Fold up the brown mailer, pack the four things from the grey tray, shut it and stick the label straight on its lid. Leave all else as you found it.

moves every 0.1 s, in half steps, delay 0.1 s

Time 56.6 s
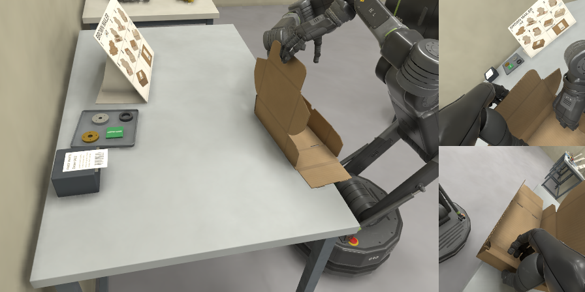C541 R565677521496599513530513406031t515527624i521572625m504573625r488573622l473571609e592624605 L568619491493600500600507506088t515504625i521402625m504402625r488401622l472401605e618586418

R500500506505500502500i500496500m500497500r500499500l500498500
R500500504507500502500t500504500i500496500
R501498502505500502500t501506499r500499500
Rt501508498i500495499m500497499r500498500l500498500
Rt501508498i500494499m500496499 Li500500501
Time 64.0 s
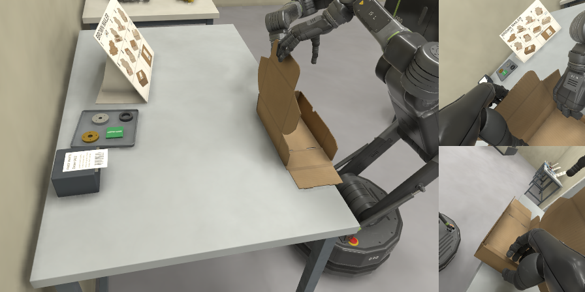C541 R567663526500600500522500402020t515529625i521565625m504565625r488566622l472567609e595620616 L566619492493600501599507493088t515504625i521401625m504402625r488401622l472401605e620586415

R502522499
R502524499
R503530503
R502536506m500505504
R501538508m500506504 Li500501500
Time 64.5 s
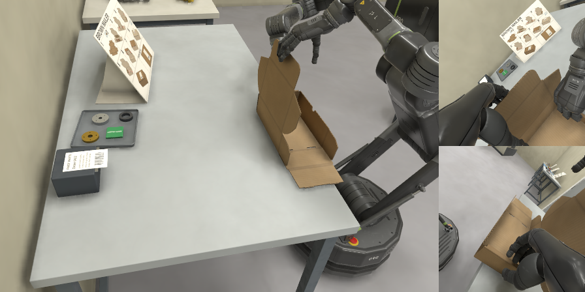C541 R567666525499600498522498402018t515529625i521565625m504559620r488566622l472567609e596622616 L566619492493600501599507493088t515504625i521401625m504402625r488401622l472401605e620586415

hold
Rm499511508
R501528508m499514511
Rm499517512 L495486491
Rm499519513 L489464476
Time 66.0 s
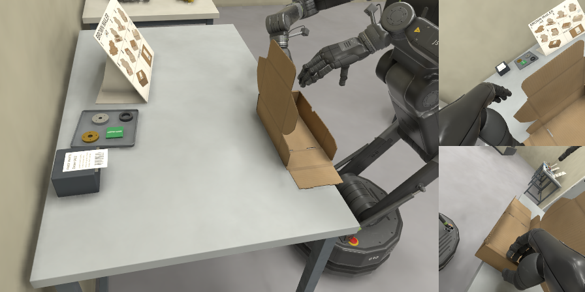C541 R567665526499600498522499402021t515529625i521565625m504565626r488566622l472567609e596621617 L577618453486598515599513511096t515512623i521394624m504394625r488393622l472396603e656588391

L539554412522478507500
L520560426520480507500
R502514499 L496572446517484506500
Rm499516504 L468586463517488506500
L449594479516490509500e475530503
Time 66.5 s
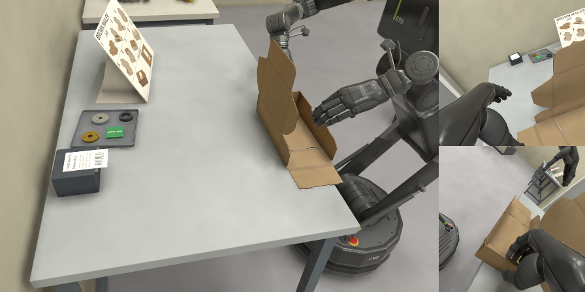C541 R567665526499600498522499402021t515529625i521565625m504566626r488566622l472567609e596621617 L582633435476593529594515530096t515512623i521394624m504394625r488393622l472396603e684588386

Rm500502500 L440600485516490509500
Rm501488496 L442598488516490509500
R501502504502500499500m501486495 L441598491516490509500
R501500504 L441598491514490509500
R501498502i500499500m500496499 L440596489514492509500
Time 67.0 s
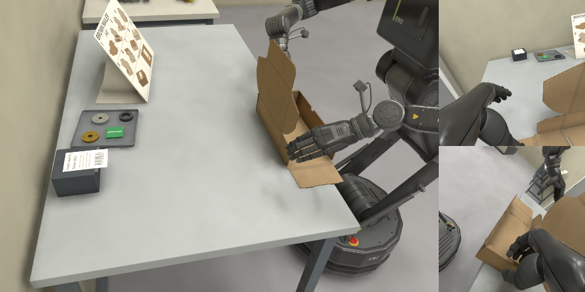C541 R567667526500600500522500402023t515529625i521565625m504567626r488566622l472567609e596622616 L568658431468586540591516539096t515512623i521394624m504394625r488393622l472396603e676599388

L453578490512492508500
L475540497
L492508501
hold
hold
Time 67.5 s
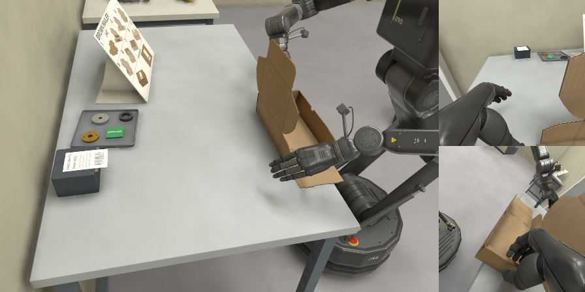C541 R567667526500600500522500402021t515529625i521565625m504565626r488566622l472567609e596622616 L560670429462582544588517544096t515512623i521394624m504394625r488393622l472396603e669611393

L501498502
hold
R501500502 L499498503
R499500503
hold
hold
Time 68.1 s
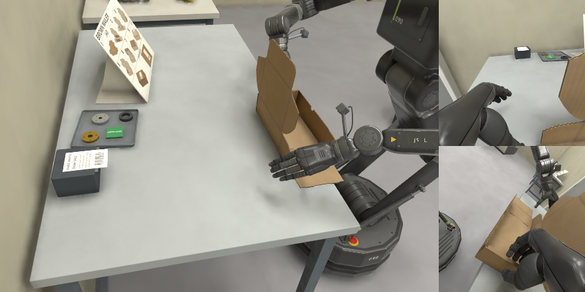C541 R567667526500600500522500402021t515529625i521565625m504565626r488566622l472567609e596622616 L559670430462582544588517544096t515512623i521394624m504394625r488393622l472396603e669611393

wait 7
R501488504
R500478504
R496476506500498500500
R495482508500496500500
R494492513
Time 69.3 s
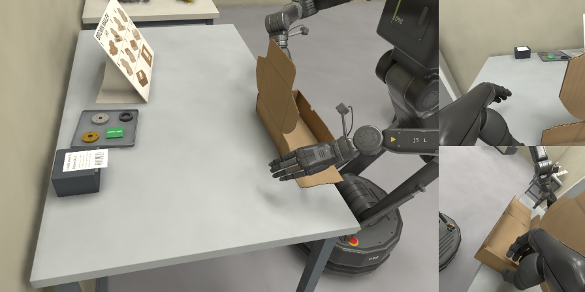C541 R567664526500600500522500402021t515529625i521565625m504565626r488566622l472567609e595621616 L559670430462582544588517544096t515512623i521394624m504394625r488393622l472396603e669611393

R494502513
R497508510
R500512504
R501514502
R501514502
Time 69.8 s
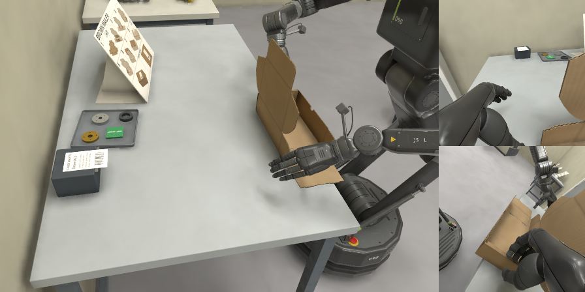C541 R565664528500600500523500403021t515529625i521565625m504565626r488566622l472567609e596620617 L559670430462582544588517544096t515512623i521394624m504394625r488393622l472396603e669611393

R501512502
hold
R501512504i500502501
Ri500503501
Rm500503501
Ri500504501
hold
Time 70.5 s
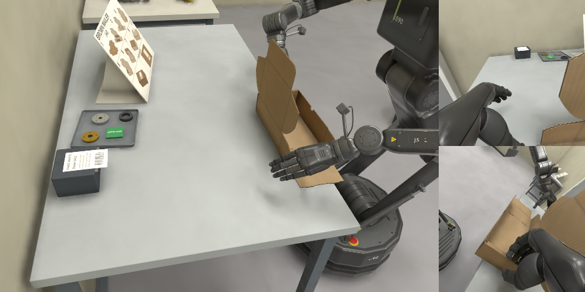C541 R566665528500600499523499403019t515529625i521563625m504564625r488566622l472567609e596621617 L560670430462582544588517544096t515512623i521394624m504394625r488393622l472396603e669611393

Rm500503501
Ri500504502m500503501 L498498501
R501518504i500505502
R501526504m500503501
R500536504m500503501
R500544506i500506502
R499546509i500508502
R499546509i500509503
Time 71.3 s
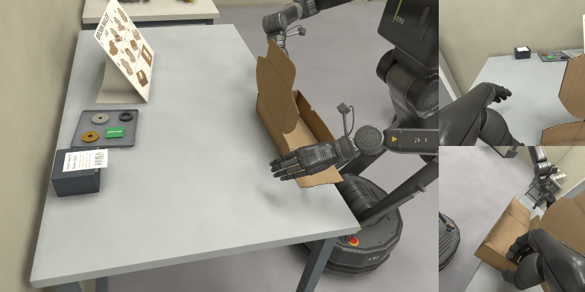C541 R566665527500600497523497403018t515529625i521561624m504564624r488566622l472567609e596621617 L560670430462582543588518544096t515512623i521394624m504394625r488393622l472396603e669611393

Ri500511503
Ri500513504m500505503
Ri500514504m500506503
Ri499515504
Ri499516504
Ri499517505m500507504
Ri499518505
hold
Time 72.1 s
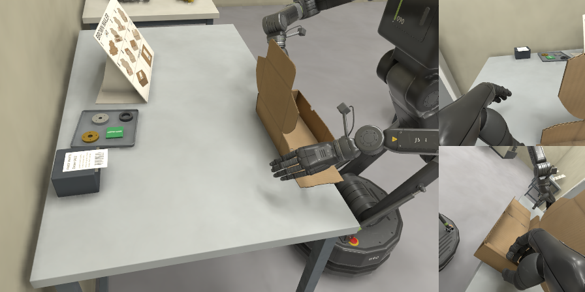C541 R566665527500600497523497403018t515529625i521560624m504564624r488566622l472567609e596622617 L560670430462582543588518544096t515512623i521394624m504394625r488393622l472396603e669611393

Ri499519503
R499544509i500519503
R499528509i500520503
R500514506i500520503
R500512504i500519502m499504502
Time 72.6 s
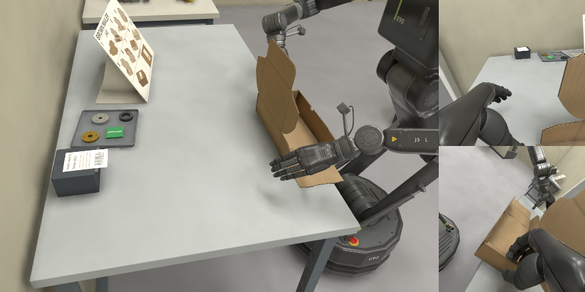C541 R566665528500600497524497403021t515529625i521563625m504567626r488566622l472567609e596621617 L560670430462582543588518544096t515512623i521394624m504394625r488393622l472396603e669611393

Ri500509501m499503502
Ri500489499m499504503
Ri500485498m499504503
Ri500488498
Rm499503503 L499500503
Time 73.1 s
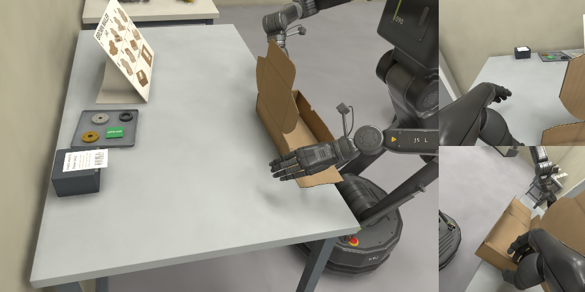C541 R566665528500600499524499403024t515529625i521570627m504566625r488566622l472567609e596621617 L560670429462582544588518544096t515512623i521394624m504394625r488393622l472396603e669611393

hold
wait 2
Rm500504502
Lt510493502i500495498m500498500
Lt541469500i502483492m500489498r499494498l499498499
Rm500503502 Lt559438485i504471482m500474493r498484493l497496498
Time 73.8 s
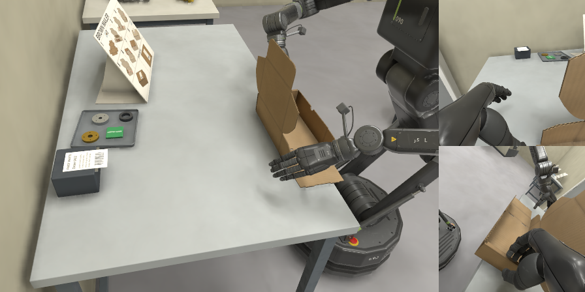C541 R566665528500600499524499403021t515529625i521565626m504565626r488566622l472567609e596621617 L560670430462582544588517544096t521509624i521391623m504392625r488393622l472396603e669611393

Lt546416464i505471478m500465485r496470483l493489492
Lt503414453m500472484l490484486
Lt482443466i502492492m500484488r497480483
Lt483474484i501496495m501491492r499492493l495492491
Lt490493497i498501501m500498499r499497497l498497496
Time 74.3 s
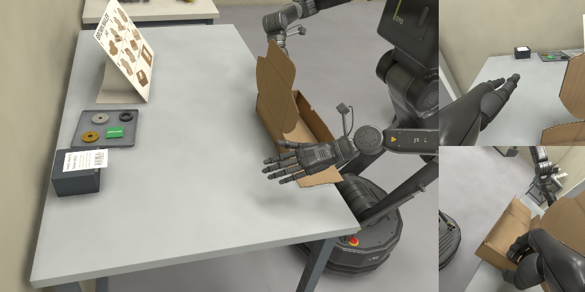C541 R566665528500600499524499403021t515529625i521565626m504565625r488566622l472567609e596621617 L560670430462582544588517544030t564402578i526361603m504353608r483359601l462380590e669611393

Rm499502502 Lt495509507i492528519m499528516r500517513l499501501
Lt490524512i491562526m500581512r503562519l503531515
Lt481538509i494574517m502599473r506594490l512569503
Lt470544497i498555503m503569451r507579457l515575473
Lt474533492m502525459r503539452l510546456
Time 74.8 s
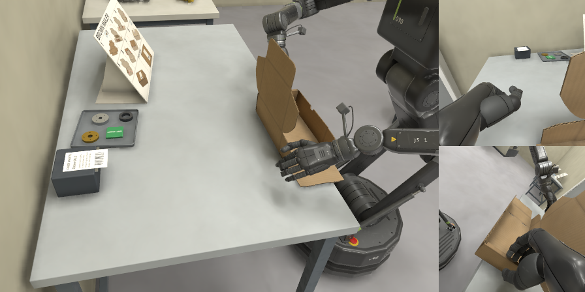C541 R566665528500600499524499403021t515529625i521565626m504565625r488566622l472567609e596621617 L560670430462582544588517544000t543428588i517430629m505446602r489441609l472434602e669611393

Lt485519494l506513468
Lt495506498i500504499m500501496r501501492l503501491
L499500503t497504499i500505499r500500495l501500496
L502518527r500499496
L505540558500498500500i501504499
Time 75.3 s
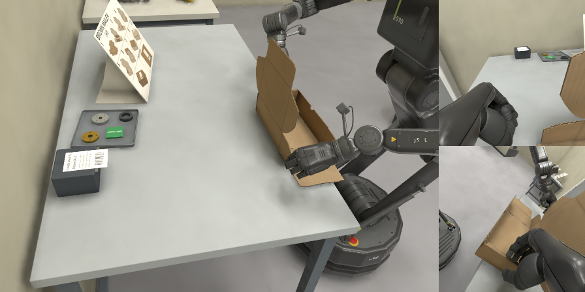C541 R566665528500600499524499403021t515529625i521565626m504565625r488566622l472567609e596621617 L560670430462582543588518544000t522455581i517449625m506456574r490460568l478462561e669611393

L512542575e498558529
L516528573499498503500e503546525
Rm500503502 L527510558496502506500
L542504548494504507500
L551500542490506508500
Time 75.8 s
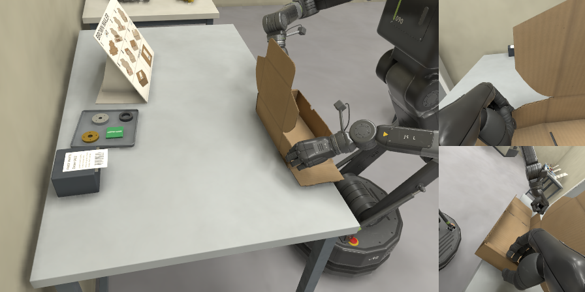C541 R566665528500600499524499403021t515529625i521565626m504564625r488566622l472567609e596621617 L564677446460581542588520544000t521456580i517452625m506456574r490460566l478462559e670622398

L549500548488506509500
Rm499505503 L540500558487502511500
Rm499506503 L528498566484498513500
L513498572478492515500i500503499e496558545
Rm500509504 L497496576476488516500
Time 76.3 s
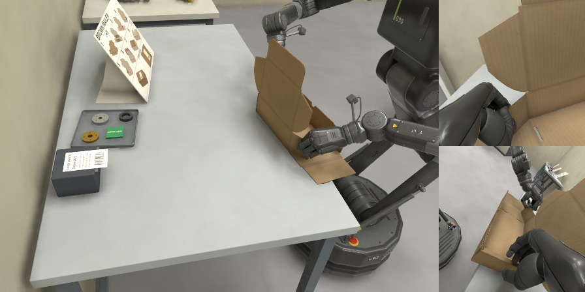C541 R565666528500600499523500403020t515529625i521565626m504563625r488566622l472567609e596621617 L574677458453582533586533540000t521456580i517449626m506456574r490460566l478462559e678629402

Rm500500499 L483496571473484515500
R502502499t500503499m501497498 L473494568473484515500t500499500
Rt500507498 L465494559473480513500
Rt499511498m500498499 L462492551473478513500i501507498
Rt499515498 L459492544474476510500
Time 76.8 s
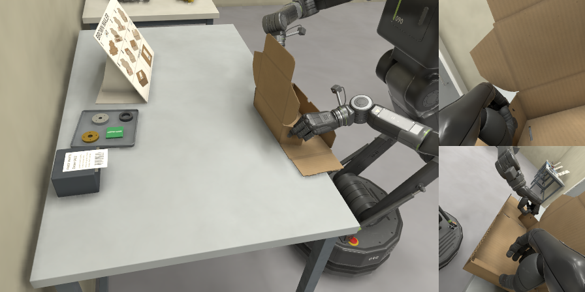C541 R565666529500600501523501403033t516518626i521565626m504566626r488566622l472567609e596621617 L568676471440580504573553543000t523456580i516445627m506456574r490460566l478462559e671646420

Rt499518497 L459492538474476510500i501510497e444534582
Rt499521496 L470494529481484507500i502511497
Rt499523496 L488496518t497500500i502512496
Rt499524495 L508488505504510499500i502513496
Rt499525495 L528476495513522495500i502514496
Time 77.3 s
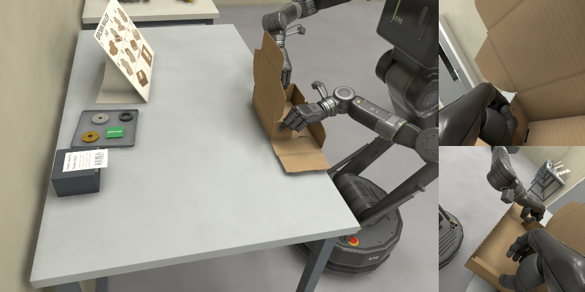C541 R565666530500600502523502403032t516519625i521565626m504565625r488566622l472567609e596620617 L562675474437576483563563546000t523455580i516445626m506456574r490460566l478462559e661653435

Rt499527494 L542464486517526493500t496500501i502514495
Rt499529493 L548458479513522495500i503515495
Rt499530492 L554458473507522495500t496499500i503516494
Rt499528492 L563464469502524493500i503517494e546442415
Rt500525492e499500498 L568468465498528488500i503518493e550422408
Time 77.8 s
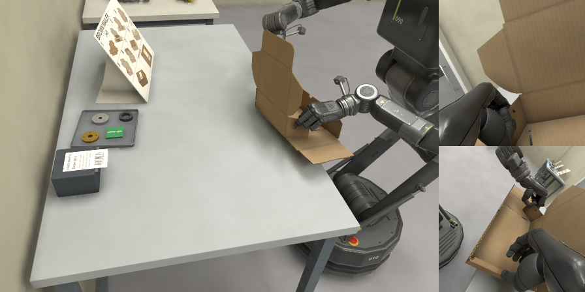C541 R565666530500600502523502403022t515528624i521565626m504565625r488566622l472567609e596621617 L573666468440580501573555541000t520457580i516447626m506456574r490460566l478462559e671646420

Rt500522493 L572474464495534487500i503518493e554406406
Rt501518494 L578480463495536487500t499498500i502518493
Rt502515495 L583488465495534487500
Rt502508497 L579492461496532491500i501512494
Rt503501500r499495499 L568498454499528496500t500497499i502510495
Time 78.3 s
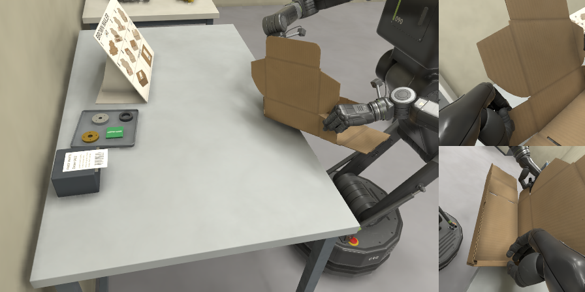C541 R566666528500600500524500403006t513545620i521565626m504565625r488571623l472567609e596621617 L592661459449586511586548518000t519457581i519460622m506456574r490460566l478462559e685624398

R499500503500500500500t503498501r499493498 L546502465499518498500i501505498
Rt503494502r499493498 L520502486499508498500t501498500i499496502
Rt501489503 L502500499t501499500i499493503
Rt501486504r501500500 Li499494502
Rt501484505r501502501 Lt501500500i500498501
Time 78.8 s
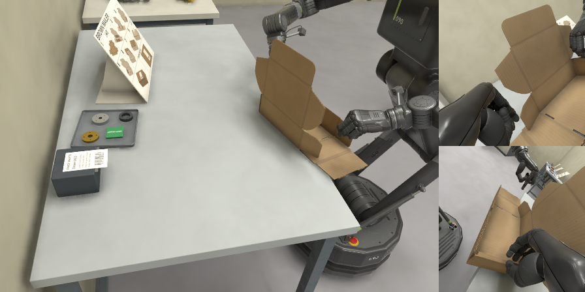C541 R566666528500600500524500403009t516541621i521565626m504565625r487563621l472567609e596620617 L600661454452586516588547509000t519456580i518454624m506456574r490460566l478462559e694607392

Rt500484504 Lt501500500i500498501
Rt500488503 Lt501500500
Rt499497501 Lt501500500
R498498501t499499500i500502500m500502500r500502500l500502500
R499494498503490501500r499503500l500503500
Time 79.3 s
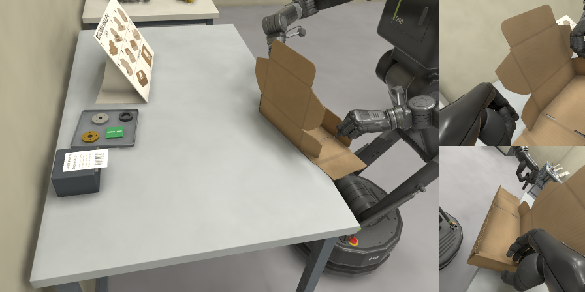C541 R566667528500600500524500403024t516526625i521565626m504565625r488565622l472567609e596621617 L600662454452586516588547509000t521456581i518453624m506456574r490460566l478462559e694607392

R499488496508480503500m500502500 Li499499500
R500484494510474505500r500501500
R502486493510472505500
R502498495508476503500
R501512497507482502500 Li500498501
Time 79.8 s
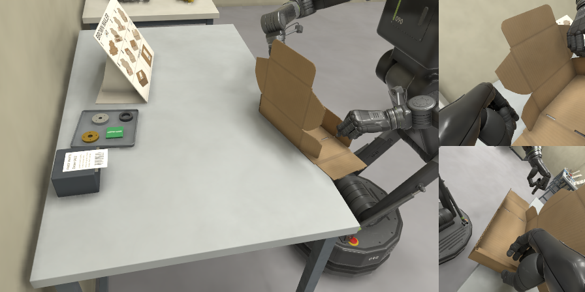C541 R566664527496600506541507409026t515526625i521567626m504567625r488568622l473570609e592619612 L600662454452586516588547509000t521456581i518455624m506456574r490460566l478462559e694607392

R500530500504490500500
R500544500
R501552502
R501550502
R500532500
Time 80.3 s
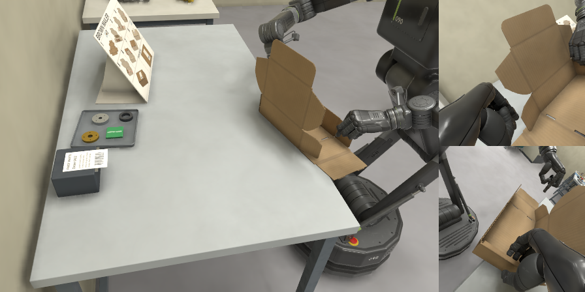C541 R566674527496600509547510412026t515526625i521567626m504567625r488568622l473570609e592622609 L600662454452586516588547509000t521456581i518453624m506456574r490460566l478462559e694607392

R500514500
hold
Rt500503500i500496500m500498500r500497500l500498500
Rt500506500i500494500m500495500r500494500l500495500
Ri500493500
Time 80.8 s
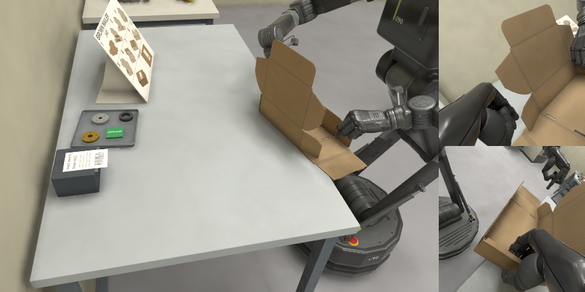C541 R566677527495600509547510412023t515528625i521565626m504566625r488567622l473569609e593623608 L600662454452586516588547509000t521456581i518453624m506456574r490460566l478462559e694607392

Rt500505500i500493500m500495500r500494500l500496500
Rt500505500i500493500m500495500r500494500l500496500
Rt500505500i500493500m500495500r500494500l500496500
Rt500505500i500498499m500495500r500494500l500496500
Rt500500499m500495500r500494500l500496500
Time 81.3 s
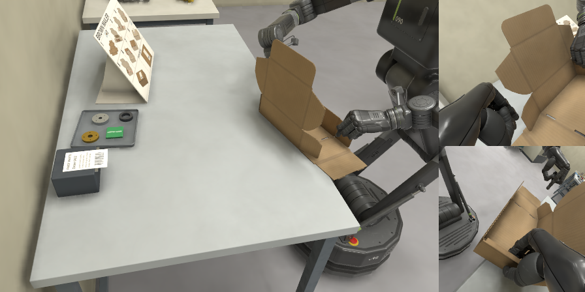C541 R566677527495600508546510412008t515534625i521557627m504558625r488557622l473562609e593623608 L600662454452586516588547509000t521456581i518453624m506456574r490460566l478462559e694607392

Rm500495500r500499499l500496500
Rt500509497i500494498m500499499r500497499l500493500
Rt502524492i499488496m501498497r500497499l500493500
Rt504535485i499483493m501495496r500497499
Rt504536483i498481492m501492496r501495498
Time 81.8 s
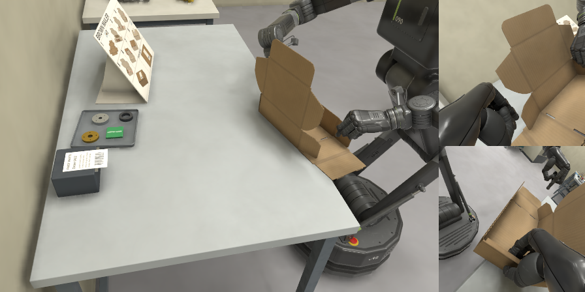C541 R566677527495600509547510412005t515535624i521555625m504556625r487555622l472553609e593623608 L600662454452586516588547509000t521456581i518453624m506456574r490460566l478462559e694607392

Ri498480491r501494497
Rr501495498
Rm500494497
Rl501498500
hold
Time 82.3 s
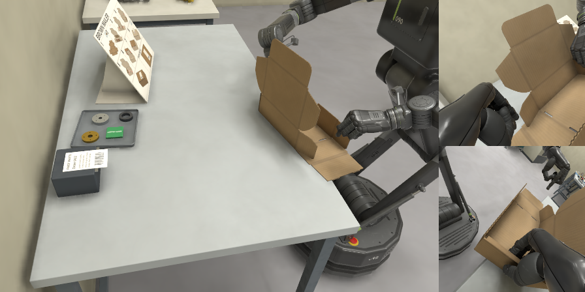C541 R566677527496600508547510412004t516536624i521555626m504555624r487554622l472552609e593623608 L600662454452586516588547509000t521456581i518453624m506456574r490460566l478462559e694607392

hold
hold
hold
R498500501
hold
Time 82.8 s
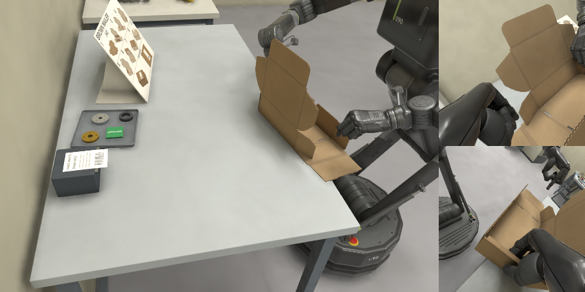C541 R566677527496600508547510412004t516536624i521555626m504555624r488554622l472551609e593623608 L600662454452586516588547509000t521456581i518453624m506456574r490460566l478462559e694607392

hold
hold
R498498501500506500500
R499498503500512500500
R501498502500514500500t502534484i498479490m500494498l502498499
R501498502500514500500
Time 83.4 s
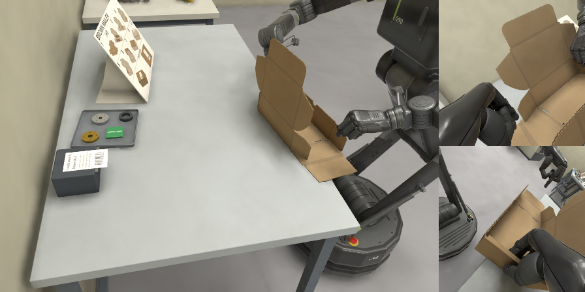C541 R565677527496600509542510410004t516536624i521555626m504555624r488553622l473551609e593623609 L600662454452586516588547509000t521456581i518453624m506456574r490460566l478462559e694607392

R501498502500514500500
R501498502500516500500
R501498502500516500500
R499498503500514500500
R499498503500514500500
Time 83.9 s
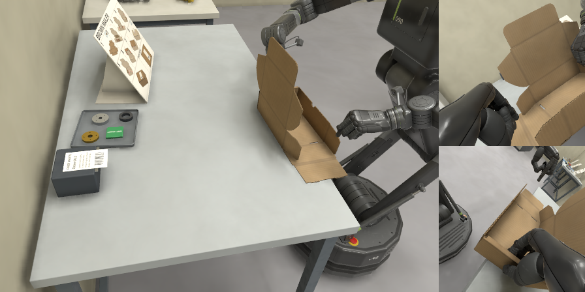C541 R566676527497600509531510405004t516536625i524554626m504554625r488553622l473551609e594624611 L600662454452586516588547509000t521456581i518453624m506456574r490460566l478462559e694607392

R500498500501514502500
hold
R500500500500504500500
hold
Ri496478490m501495498
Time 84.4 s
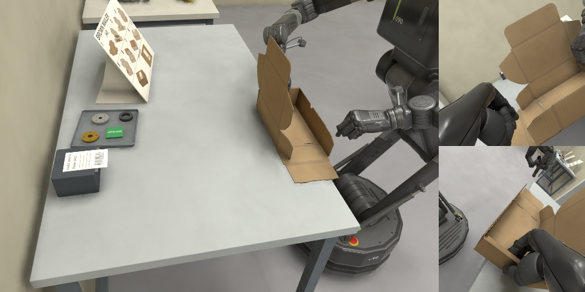C541 R565676527498600510523510403004t516536625i524554626m504554625r488553622l473551609e595624612 L600662454452586516588547509000t521456581i518453624m506456574r490460566l478462559e694607392

hold
Rt500518494i498489496m500497499r500498499l500499500
R501498502t501500500i502498499m499500500r500501500l500501500
Rt501499500i502501500m499501500
Rt500499500i502501500m500502500r500502500l500502500
